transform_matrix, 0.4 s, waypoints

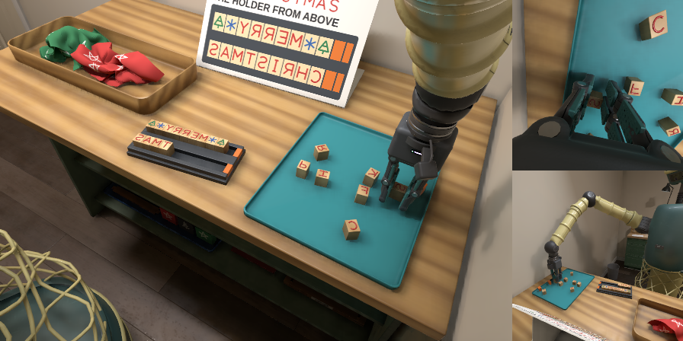R 836 -389 37, 0 0 -100, -43 90 0, 23. Base. Camera 395 -594 523, 38 57 -73, 84 -54 1
matrix: -0.903 -0.430 0.001 0.836 -0.430 0.903 0.001 -0.389 -0.001 0.000 -1.000 0.037; gripper: 0.023
base: 0.000 0.000 0.000

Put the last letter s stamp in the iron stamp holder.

matrix: -0.884 -0.468 -0.009 0.829 -0.468 0.884 -0.001 -0.381 0.008 0.003 -1.000 0.076; gripper: 0.017
